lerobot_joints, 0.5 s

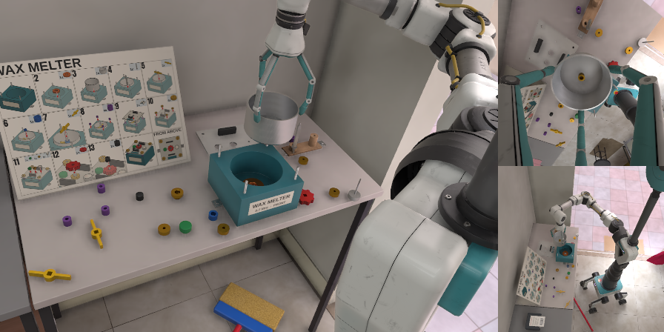R joints 101 69 -87 100 -87 99 53, 492 -348 216, 1 -1 -100, -93 37 -1, 118, tips 0 -64 199, 57 33 200, -57 33 200. Torso joints 319. Base. Camera 0 390 753, 45 -63 -64, -74 -66 13
{"j1.pos": 100.9, "j2.pos": 69.0, "j3.pos": -86.7, "j4.pos": 99.7, "j5.pos": -86.5, "j6.pos": 99.4, "j7.pos": 53.0, "grip.pos": 68, "thumb_x.pos": 0.0, "thumb_y.pos": -64.0, "thumb_z.pos": 199.4, "index_x.pos": 57.4, "index_y.pos": 33.3, "index_z.pos": 199.7, "middle_x.pos": -57.3, "middle_y.pos": 33.4, "middle_z.pos": 199.7, "t1.pos": 318.6, "forward.pos": 0.0, "left.pos": 0.0, "turn_left.pos": 0.0}

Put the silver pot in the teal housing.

{"j1.pos": 96.4, "j2.pos": 66.0, "j3.pos": -87.8, "j4.pos": 111.0, "j5.pos": -87.5, "j6.pos": 94.1, "j7.pos": 67.0, "grip.pos": 59, "thumb_x.pos": 0.0, "thumb_y.pos": -46.6, "thumb_z.pos": 199.5, "index_x.pos": 34.2, "index_y.pos": 18.4, "index_z.pos": 199.7, "middle_x.pos": -33.5, "middle_y.pos": 20.3, "middle_z.pos": 199.7, "t1.pos": 318.7, "forward.pos": 0.1, "left.pos": 0.0, "turn_left.pos": 0.0}
